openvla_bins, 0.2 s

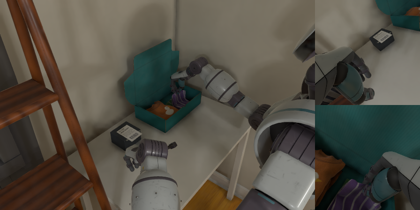R 122 -85 1663, -3 79 62, -76 -42 49, 0, tips 22 51 152, 31 70 155, 6 67 153. L -78 267 1097, 0 79 62, 66 47 -59, 29, tips 21 -33 153, 30 -83 155, 5 -83 154. Base. Camera 999, -1 -81 -58

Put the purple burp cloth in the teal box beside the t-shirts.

124 131 134 131 126 131 0 128 128 128 128 128 128 128 128 128 128 128 128 128 128 128 62 128 128 128 128 128 128 128 128 128 128 128 128
